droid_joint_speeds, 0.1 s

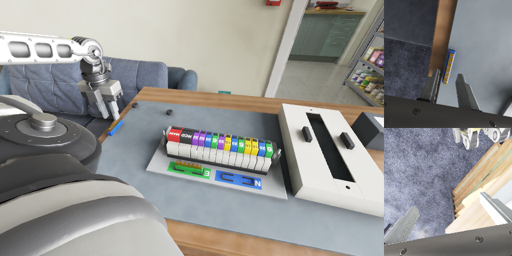R joints 10 121 17 112 -51 101 -153, 298 -358 300, 0 0 -100, 0 100 0, 110. L joints 59 119 -76 100 -78 74 18, 200 602 73, 0 1 -100, 60 -80 0, 30. Torso joints 379. Base. Head 49 40. Camera 96 64 412, 51 58 -64, 75 -66 0

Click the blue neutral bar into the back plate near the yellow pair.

[0.00, 0.00, 0.00, 0.00, 0.00, 0.00, 0.00, 0.00, -0.01, -0.03, -0.10, 0.00, -0.02, -0.11, 0.00, 0.73, 0.000, 0.000, 0.000, 0.00, 0.00, 0.00]
